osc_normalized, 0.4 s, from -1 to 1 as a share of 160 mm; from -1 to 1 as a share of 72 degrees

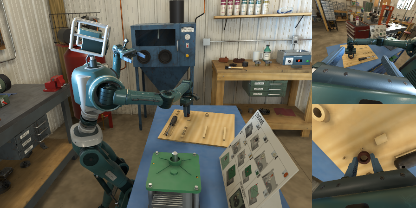R 594 -71 28, 1 1 -100, -83 -56 -2, 37. L 346 173 391, 41 -88 -24, -91 -39 -12, 110. Base. Camera -145 -1331 682, 35 86 -37, 92 -39 -4

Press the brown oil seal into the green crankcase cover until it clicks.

[-0.001, 0.001, 0.061, 0.000, 0.000, 0.000, 1.00, 0.000, 0.000, 0.000, 0.000, 0.000, 0.000, -1.00, 0.000, 0.000, 0.000]
